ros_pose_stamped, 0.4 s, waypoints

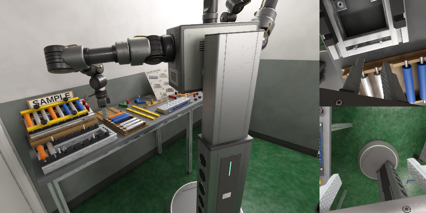R 317 -283 423, 0 0 -100, -62 -78 0, 110. L 295 540 131, 0 1 -100, 100 2 0, 29. Base. Camera -654 419 525, 90 -21 -38, -26 -96 -7
right_pose: {position: {x: 0.3167, y: -0.2829, z: 0.4227}, orientation: {x: -0.945, y: 0.328, z: 0.000, w: 0.000}}
right_gripper: {position: 0.1100}
left_pose: {position: {x: 0.2951, y: 0.5404, z: 0.1310}, orientation: {x: -0.701, y: -0.713, z: -0.004, w: 0.001}}
left_gripper: {position: 0.0290}
base: {forward: 0.0000, left: 0.0000, turn_left: 0.000}

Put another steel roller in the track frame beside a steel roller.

right_pose: {position: {x: 0.3167, y: -0.2831, z: 0.4227}, orientation: {x: -0.945, y: 0.328, z: 0.000, w: 0.000}}
left_pose: {position: {x: 0.3516, y: 0.4272, z: 0.1147}, orientation: {x: -0.524, y: -0.852, z: -0.002, w: 0.000}}
